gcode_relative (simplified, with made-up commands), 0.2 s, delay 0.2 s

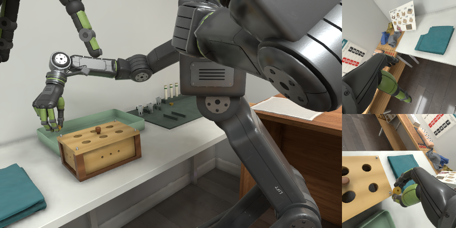R 527 96 906, 0 -1 -100, -8 100 -1, 19, tips 16 28 125, 24 62 125, 7 63 125, -10 43 56, -22 42 51. L 203 481 1174, -1 0 -100, -94 -34 1, 96, tips 15 12 123, 21 -106 124, 4 -106 125, -13 -107 122, -28 -104 102. Base. Camera -26 768 1192, 22 -92 -31, -97 -22 -3

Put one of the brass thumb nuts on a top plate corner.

T1 G91 G1 X-0.2 Y0.4 Z0.3 A0.0 B0.0 C0.0 S37.2
T1 M100 (thumb) -0.5 -2.6 0.1
T1 M100 (index) 0.1 3.7 0.0
T1 M100 (middle) -0.4 3.3 0.1
T1 M100 (ring) 0.1 -2.3 3.8
T1 M100 (little) 0.6 -2.6 4.2
